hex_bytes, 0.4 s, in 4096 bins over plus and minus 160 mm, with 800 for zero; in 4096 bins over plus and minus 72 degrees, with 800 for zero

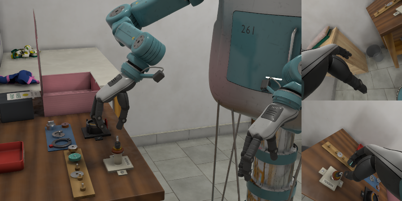R -102 388 914, 0 100 -1, -96 -1 -30, 24, tips 16 28 124, 24 68 125, 6 66 125. L 241 406 742, 0 100 0, 75 0 66, 96, tips 15 12 123, 21 -106 124, 4 -106 125. Camera 1306, 0 33 94, 100 0 0

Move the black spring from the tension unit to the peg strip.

82779AA0A7FB8017FABD87FE7B680C80D81780D80D81980D800800800800800800000800800800800800800800800800
